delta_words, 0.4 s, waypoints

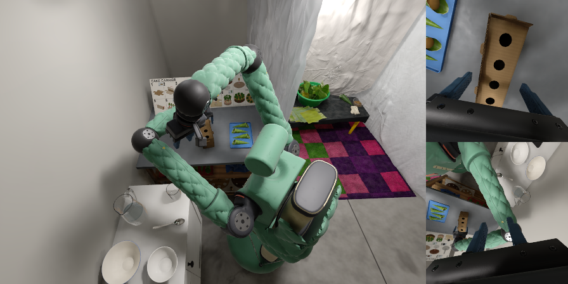R -138 490 403, -31 94 14, -72 -14 -68, 42. L -138 994 972, 0 100 1, -98 0 -18, 103. Base. Camera 1952, -6 78 62, 100 8 0

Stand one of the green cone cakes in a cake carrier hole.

R right 1 away 1 L right 4 near 4 tipnear 1 ccw 3 B500500500
